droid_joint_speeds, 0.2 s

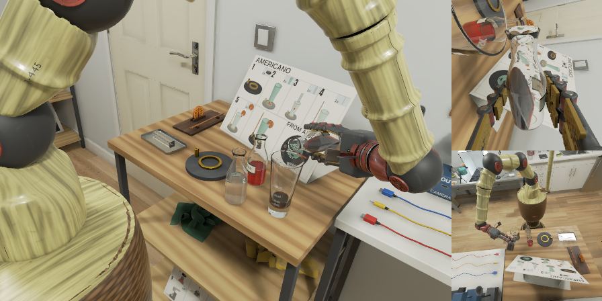R joints 47 36 29 79 68 84 -51, 605 -235 173, 50 81 -31, 23 22 95, 53. Torso joints 255. Base. Camera -89 -466 535, 70 51 -50, 61 -79 6

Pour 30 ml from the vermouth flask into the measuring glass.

[-0.01, -0.10, 0.04, 0.03, 0.02, 0.00, -0.33, 0.67, 0.000, 0.000, 0.000, 0.00]
